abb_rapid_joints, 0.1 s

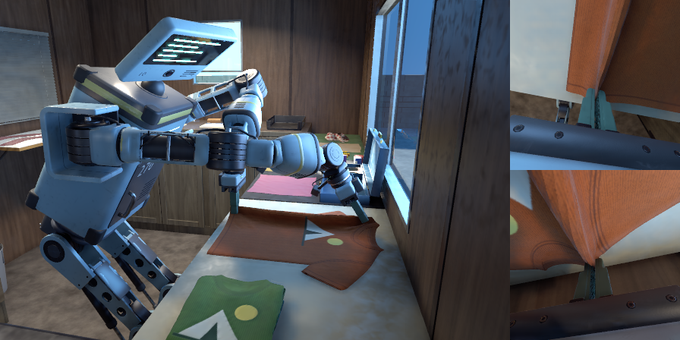R joints 118 -3 -103 39 -109 58 -126, 763 -36 845, 54 -3 -84, 5 100 0, 4. L joints 143 4 -118 112 -78 59 95, 378 -16 841, 1 0 -100, -7 -100 0, 4. Torso joints 360. Base. Camera 605 -1037 1256, -15 95 -27, 99 16 -1
T_ROB_R: MoveAbsJ [117.6,-2.6,-102.5,39.1,-108.6,58.0,-125.8], vmax, fine, tool0;
T_ROB_R: g_MoveTo 3.7;
T_ROB_L: MoveAbsJ [142.6,4.4,-118.0,112.3,-77.6,58.5,95.1], vmax, fine, tool0;
T_ROB_L: g_MoveTo 3.8;
Set_torso [359.9];
Set_base [0.0,0.0,0.0];

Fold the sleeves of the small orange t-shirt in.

T_ROB_R: MoveAbsJ [120.0,-1.7,-101.9,40.8,-107.9,60.4,-125.1], vmax, fine, tool0;
T_ROB_R: g_MoveTo 2.6;
T_ROB_L: MoveAbsJ [144.4,6.2,-115.5,112.8,-74.6,60.9,92.4], vmax, fine, tool0;
T_ROB_L: g_MoveTo 0.0;
